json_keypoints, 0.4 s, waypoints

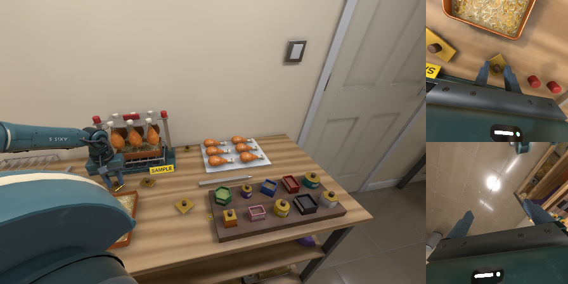R 330 -399 330, 0 0 -100, 0 100 0, 110. L 259 614 24, 0 -1 -100, -77 63 0, 31. Base. Head 34 34. Camera 102 50 524, 68 46 -57, 56 -83 0
{"right": {"points": [329.8, -399.4, 450.3, 329.8, -464.3, 330.3, 329.9, -334.3, 330.4]}, "left": {"points": [259.6, 615.3, 144.3, 239.2, 630.6, 24.2, 278.9, 598.0, 24.3]}, "base": [0.0, 0.0, 0.000], "head": [0.599, 0.602]}

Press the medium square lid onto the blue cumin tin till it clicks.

{"right": {"points": [329.8, -399.2, 450.5, 329.8, -464.1, 330.5, 329.9, -334.1, 330.6]}, "left": {"points": [260.4, 614.2, 144.5, 251.5, 620.7, 24.6, 267.1, 607.7, 24.4]}, "base": [0.0, -0.1, 0.000]}
